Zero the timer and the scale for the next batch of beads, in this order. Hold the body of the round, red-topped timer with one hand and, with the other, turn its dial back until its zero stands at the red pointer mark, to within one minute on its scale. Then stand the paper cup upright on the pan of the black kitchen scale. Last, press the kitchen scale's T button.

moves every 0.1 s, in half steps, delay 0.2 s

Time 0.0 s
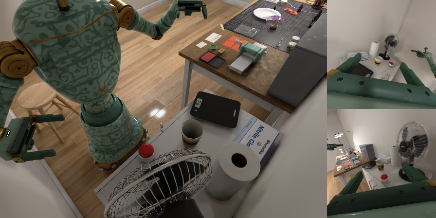C552 R424610314599507515516495401110e326651342 L530592448504506400400493495110e487646516

hold
R501502502 L496502495502500499500
R505506504 L492506483505502496500
R511516504500502503500 L483514465509504495500
R518524507501502504497 L474524447514506492495
R523532510501502504500 L468532429521508489500
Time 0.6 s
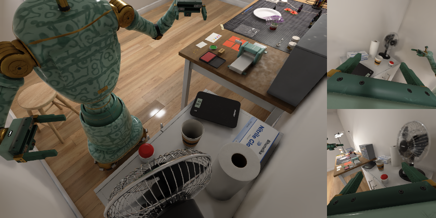C552 R426612315599508515515495401110e326651342 L528593444503510401400495497110e488646517

R526536510499504506500 L462536418525510486500
R529538511500504507500 L458538413525512486500
R530540512500504507496 L456538410525512486496
R530540512500504507500 L458538409526510485500
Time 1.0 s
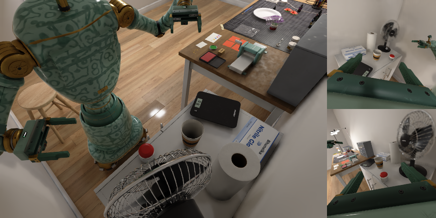C552 R433621317598513512513496401103e327652343 L519602424497529404400506505101e493640517

R530540512500504507500 L458538409526510485497e564422491
R526534510499504506500 L462532421522510486500e561408491
R519528508501504504500 L471526439517508489500e551408491
R516524508501502504500 L476522453514506492500e544442471
